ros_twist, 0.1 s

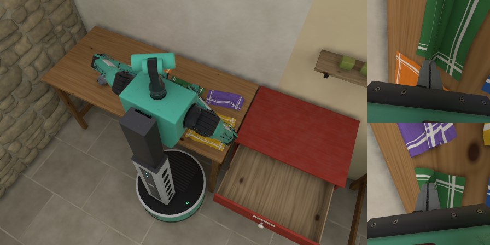R 502 35 854, 66 4 -75, -75 -4 -67, 2. L 497 280 855, 68 2 -74, -73 -6 -68, 2. Base. Camera -536 -533 2385, 43 29 -85, 51 -86 -4

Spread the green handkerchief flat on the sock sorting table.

right_twist: {linear: {x: -0.064, y: -0.003, z: -0.067}, angular: {x: -0.02, y: -0.14, z: -0.04}}
right_gripper: {position: 0.000}
left_twist: {linear: {x: -0.060, y: 0.000, z: -0.067}, angular: {x: 0.03, y: -0.10, z: -0.01}}
left_gripper: {position: 0.005}
cmd_vel: {linear: {x: 0.000, y: 0.000}, angular: {z: 0.00}}
